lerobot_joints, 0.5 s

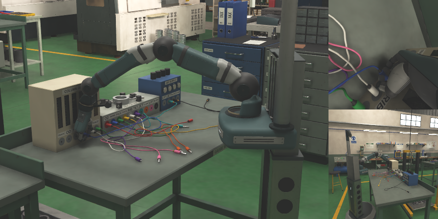R joints 9 60 64 42 -74, 709 -134 28, -5 -58 -81, 48 70 -53, 2, tips 18 34 106, 19 55 107, 7 46 62. Torso joints 665. Base. Camera 295 1942 767, 4 -96 -28, -100 -4 0
{"j1.pos": 9.2, "j2.pos": 59.7, "j3.pos": 64.3, "j4.pos": 41.6, "j5.pos": -74.4, "grip.pos": 2, "thumb_x.pos": 17.6, "thumb_y.pos": 33.5, "thumb_z.pos": 106.4, "index_x.pos": 18.9, "index_y.pos": 54.6, "index_z.pos": 107.0, "middle_x.pos": 6.8, "middle_y.pos": 45.6, "middle_z.pos": 62.0, "t1.pos": 665.2, "forward.pos": 0.0, "left.pos": 0.0, "turn_left.pos": 0.0}

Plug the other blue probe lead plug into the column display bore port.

{"j1.pos": 9.2, "j2.pos": 61.6, "j3.pos": 60.2, "j4.pos": 45.9, "j5.pos": -74.0, "grip.pos": 0, "thumb_x.pos": 20.9, "thumb_y.pos": 56.5, "thumb_z.pos": 91.3, "index_x.pos": 23.9, "index_y.pos": 33.6, "index_z.pos": 91.0, "middle_x.pos": 6.8, "middle_y.pos": 45.6, "middle_z.pos": 61.6, "t1.pos": 665.2, "forward.pos": 0.2, "left.pos": 0.0, "turn_left.pos": 0.0}
